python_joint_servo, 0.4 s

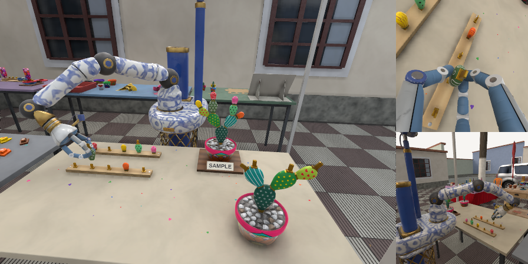R joints 42 68 8 55 25 90 -49, 527 -210 91, -5 71 -71, 100 7 0, 10, tips 0 -24 146, 5 5 144, -6 6 143. Torso joints 582. Base. Camera 1143 316 506, -90 -12 -41, -14 99 2
arm.servo_j([0.739, 1.189, 0.132, 0.962, 0.435, 1.564, -0.855])
arm.gripper.move(0.010)
arm.move_thumb(0.000, -0.024, 0.146)
arm.move_index(0.005, 0.005, 0.144)
arm.move_middle(-0.006, 0.006, 0.143)
torso.move(0.582)
base.move(0.000, 0.000, 0.000)

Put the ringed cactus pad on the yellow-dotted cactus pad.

arm.servo_j([0.701, 0.952, 0.164, 1.338, 0.482, 1.380, -0.836])
arm.gripper.move(0.009)
arm.move_thumb(0.000, 0.001, 0.133)
arm.move_index(-0.016, -0.013, 0.125)
arm.move_middle(0.012, -0.011, 0.127)
